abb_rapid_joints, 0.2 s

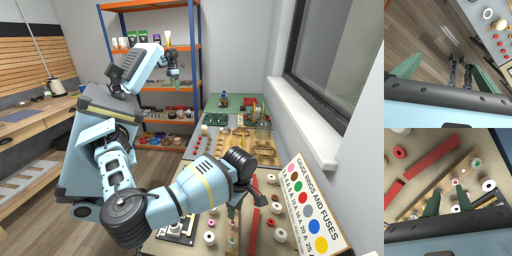R joints 134 89 -99 98 -88 96 -105, 411 -562 936, -1 1 -100, -91 -42 1, 34. L joints 160 47 -102 93 -61 106 -133, 479 282 1157, 0 0 -100, 0 -100 0, 110. Torso joints 377. Base. Camera 164 -874 1461, 30 83 -47, 93 -37 -6
T_ROB_R: MoveAbsJ [133.9,88.7,-98.8,98.2,-88.4,96.2,-105.2], vmax, fine, tool0;
T_ROB_R: g_MoveTo 34.4;
T_ROB_L: MoveAbsJ [160.0,47.3,-102.4,93.1,-61.4,106.4,-132.9], vmax, fine, tool0;
T_ROB_L: g_MoveTo 110.0;
Set_torso [376.8];
Set_base [0.0,0.0,0.0];

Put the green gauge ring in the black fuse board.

T_ROB_R: MoveAbsJ [135.7,85.2,-101.9,86.0,-89.1,94.9,-111.0], vmax, fine, tool0;
Set_base [-0.1,0.0,0.0];
